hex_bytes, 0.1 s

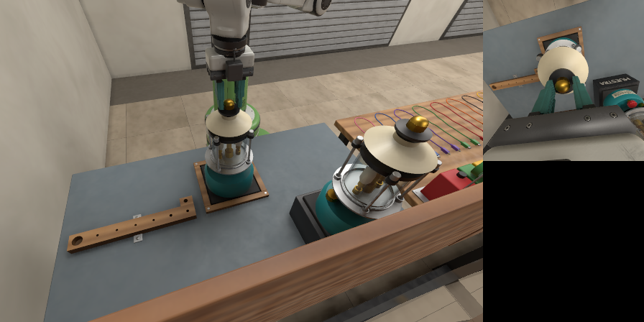R -17 314 476, 0 100 0, 96 0 29, 36. Base. Camera 637, 3 75 67, 100 -4 0

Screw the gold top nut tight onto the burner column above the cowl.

7FC8008038017FD55E9EB800800800
